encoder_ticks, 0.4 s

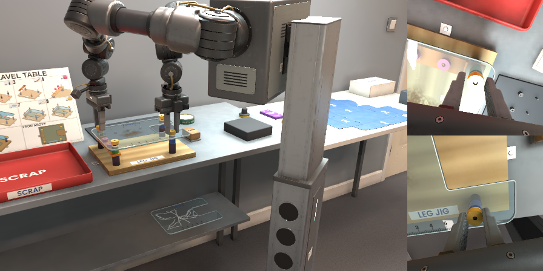R joints 91 -12 -109 109 -71 -5 57, 336 51 956, 0 1 -100, -44 -90 -1, 23. L joints 98 10 -126 80 -57 14 -135, 582 147 955, 0 1 -100, 90 -43 0, 31. Torso joints 835. Base. Camera -404 1159 1453, 45 -82 -36, -87 -49 2
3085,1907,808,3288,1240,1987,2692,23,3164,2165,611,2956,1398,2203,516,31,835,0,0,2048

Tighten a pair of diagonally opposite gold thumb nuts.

3073,1907,808,3285,1232,1975,3237,17,3163,2164,610,2955,1399,2202,516,31,837,0,0,2048
